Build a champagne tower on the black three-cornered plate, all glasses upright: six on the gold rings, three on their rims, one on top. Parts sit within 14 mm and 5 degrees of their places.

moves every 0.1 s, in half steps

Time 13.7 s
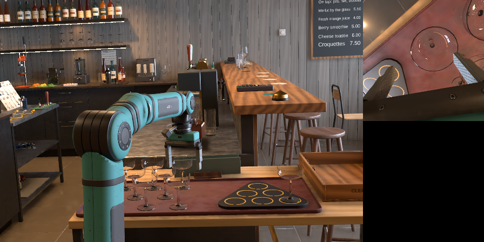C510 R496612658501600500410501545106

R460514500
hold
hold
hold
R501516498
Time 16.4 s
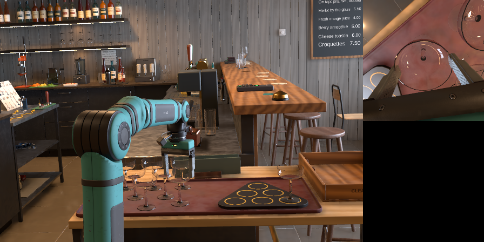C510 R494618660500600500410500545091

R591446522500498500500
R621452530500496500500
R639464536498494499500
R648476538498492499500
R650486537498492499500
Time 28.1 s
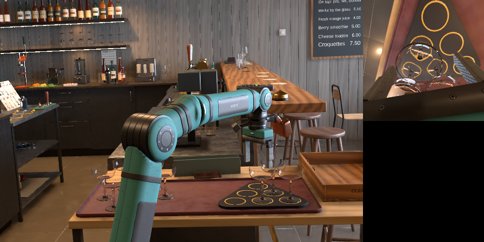C510 R562611659500600500446500584106

R388466535500512500500
R369474543500516500500
R359484546500520500500
R355492548500520500500
R354498546502522501500
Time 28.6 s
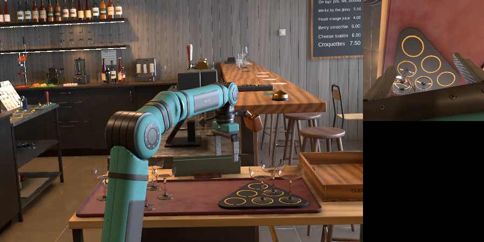C510 R534607670500600499457501590106

R354502546502522501500
R354504546502522501500
R354508546500520500500
R354510546500520500500
R356510546502520501500
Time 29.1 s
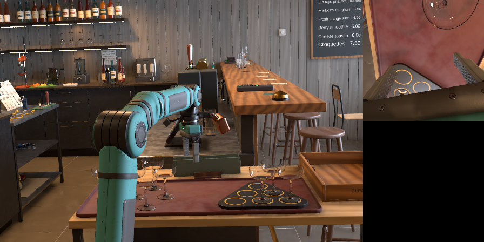C510 R502609680501600500473501596106

R366512543502518501500
R380516539502514501500
R404518530
R431520520500504503500
R459514511
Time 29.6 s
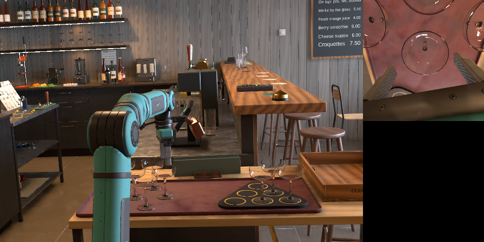C510 R480613688500600500481500598106

R481508505
R493502500500500500500
R498498499
hold
hold
R500516497
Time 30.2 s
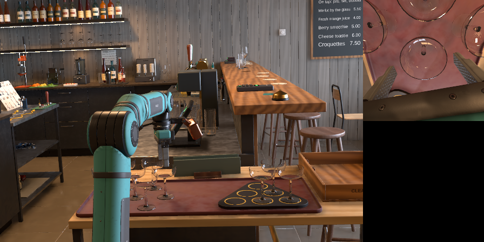C510 R478614689500600500481500598106

R500534497
R500544497
R498538499
R498524499
hold
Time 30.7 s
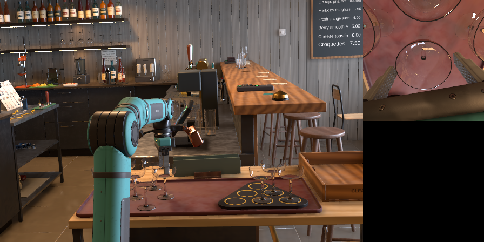C510 R479621689500600500481500598106

hold
hold
R500496497
hold
hold
R498498499500502500480
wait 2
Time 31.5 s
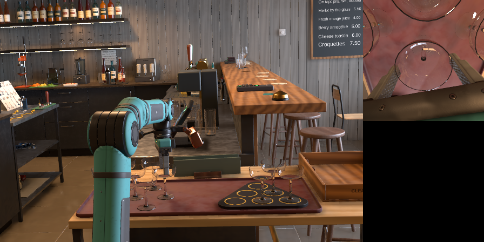C510 R479622689500600500481500598093

hold
R501490498
R505474496
R526458495501502498500
R556446493501506498500
R593444491500516500500
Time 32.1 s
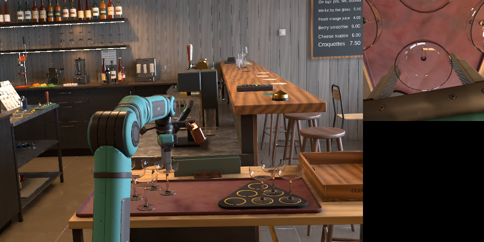C510 R483616688500600500483500598093

R623452488500524500500
R642464485500532500500
R651476484500534500500
R655486482500534500500
R656494484501534498500
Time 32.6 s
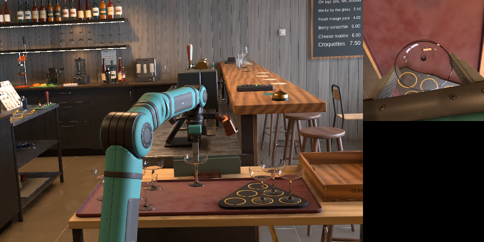C510 R513610686499600500505500600093

R655500485501534498500
R653506484500534497500
R643514484498532499500
R628518485498526499500
R601520484501518498500
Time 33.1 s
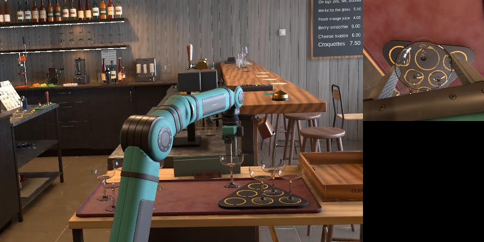C510 R545612682499600500529500596093

R571520486
R541514489501504498500
R519506492
hold
R500498497
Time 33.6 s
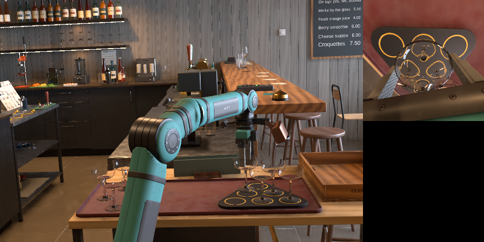C510 R556615680500600501533499594093

hold
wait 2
R500506497
R502514497
R502516497
R501512498
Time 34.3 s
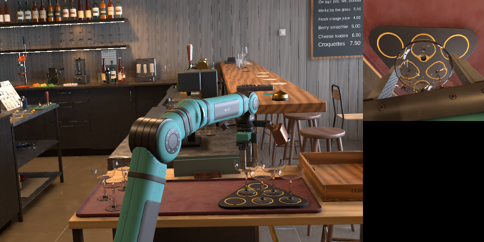C510 R556618680500600501533500594093

hold
hold
hold
R498498496500500500513
hold
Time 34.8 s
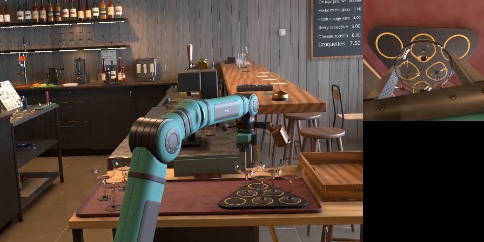C510 R556619680500600500533500594103

hold
hold
R498494499
R498478499
R496460499
R484450495
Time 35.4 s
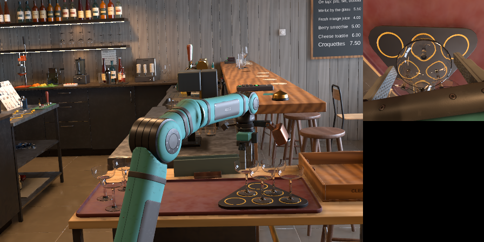C510 R556616680500600500533500594106

R464452490500498500500
R428456482500492500500
R394460474500486500500
R366470468500480500500
R354480466500476500500
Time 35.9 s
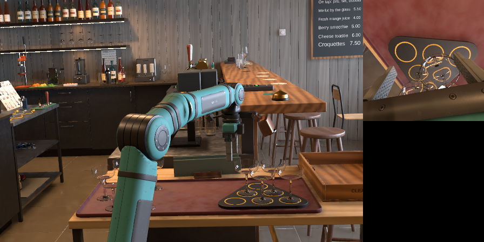C510 R540608677500600500526500596106

R349492467500472500500
R347496466500472500500
R346502465500472500500
R346504465500472500500
R346506465499472502500
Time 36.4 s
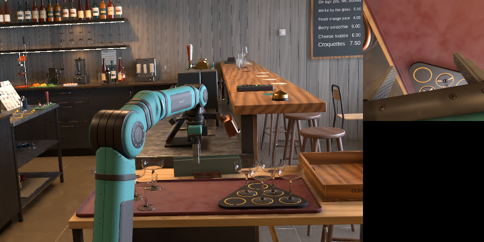C510 R507608670501600500506500600106

R346508465499472502500
R348510464499472502500
R352512467502472501500
R365514469502478501500
R384514474502484501500
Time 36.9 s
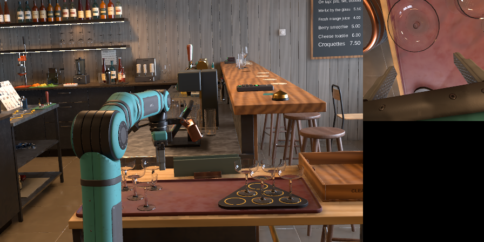C510 R474610663501600500485500599106

R413516479
R443516486499496502500
R469512491
hold
hold
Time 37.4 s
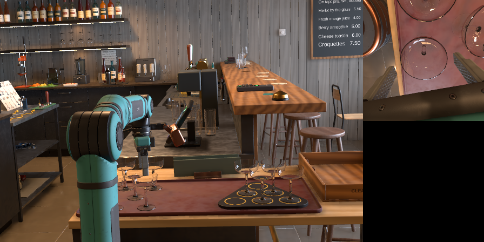C510 R462614661501600499481501598106

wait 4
R501498498
hold
hold
hold
R501518498
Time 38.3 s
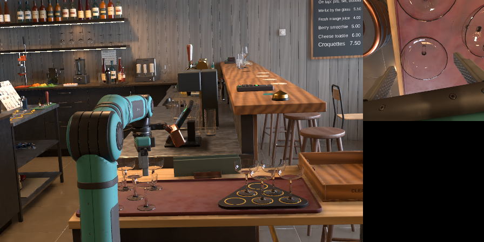C510 R462614661500600500481501598106

R501536498
R501546498
R500538500502500501500
R500524497
hold
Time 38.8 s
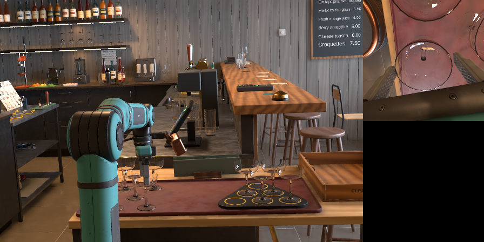C510 R462622661500600500481500598106

hold
hold
R498496499500500500480
hold
hold
hold
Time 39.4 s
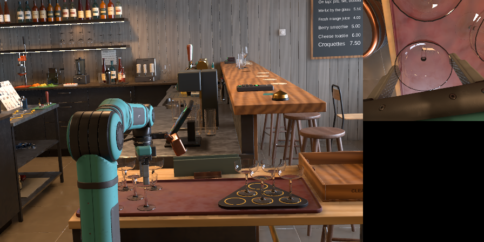C510 R462622661500600500481500598093

R501496498
R505482496
R515466497
R544450496501496498500
R578444497501492498500
R614448496500484500500
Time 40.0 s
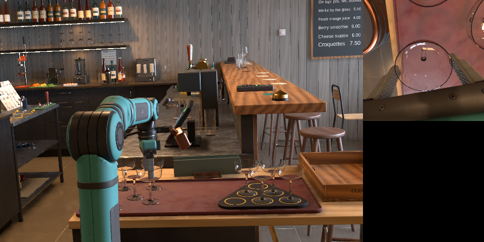C510 R469615660500600500479500598093

R638458495500480500500
R653472494500476500500
R659484493500474497500
R660492494500474497500
R659498493500474497500
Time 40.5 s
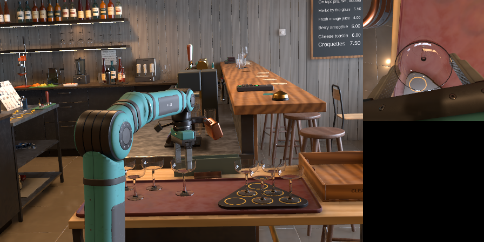C510 R501609660500600500462500592093

R659506493501474498500
R655510495501476498500
R641518497500478500500
R621522500498484499500
R590524501498490499500
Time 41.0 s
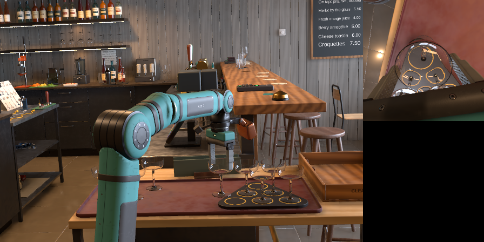C510 R533612659499600500447500585093

R562520502
R533510500501498498500
hold
R501498498
hold
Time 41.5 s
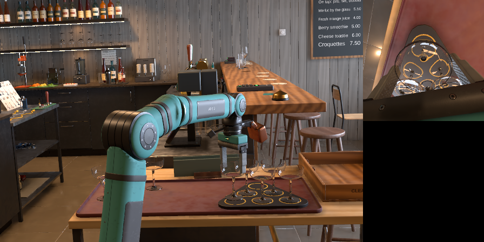C510 R542615659500600500445500583093

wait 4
R497496498
hold
hold
R500506500
R502514501
R503518500
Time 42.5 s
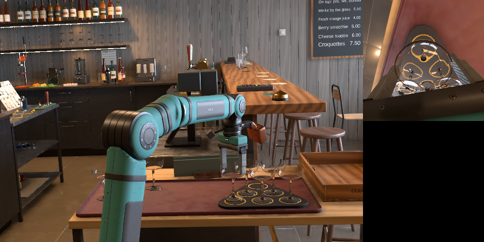C510 R542617660500600500445500583093

R500512497
R498506496
hold
hold
R498498499500500500513
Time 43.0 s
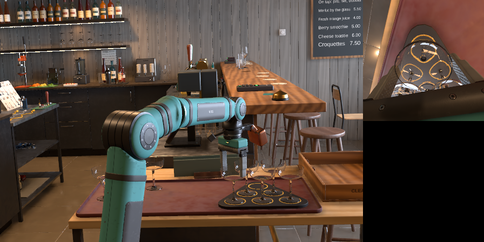C510 R542619660500600500445500583093

hold
hold
hold
R497494498
R497478498
R496460499
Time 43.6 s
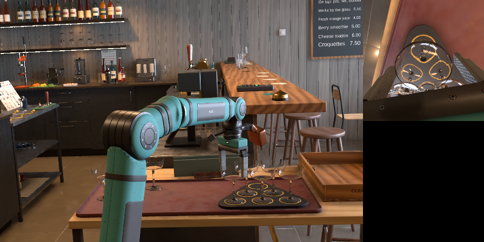C510 R542618660500600500445500583106

R488452506
R473454519
R443458542500496500500
R415462561500492500500
R392468578500486500500
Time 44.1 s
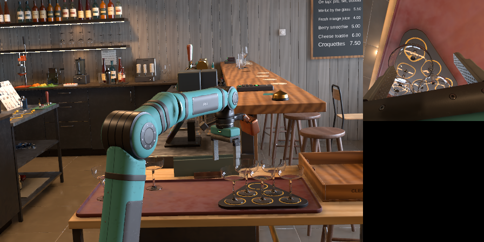C510 R534609666500600500443500582106

R382478586500484500500
R377488592500482500500
R375496594502482501500
R374502592502480501500
R374504592502480501500
